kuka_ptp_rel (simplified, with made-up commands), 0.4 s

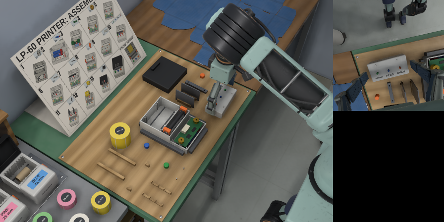R joints -12 55 -51 111 62 46 103, 436 -207 25, 0 0 -100, -4 100 0, 132. Torso joints 399. Base. Camera 120 628 1093, 32 -52 -79, -85 -53 0

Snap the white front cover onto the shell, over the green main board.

PTP_REL {A1 0.55, A2 0.81, A3 0.96, A4 -0.17, A5 0.90, A6 -0.74, A7 -0.53}
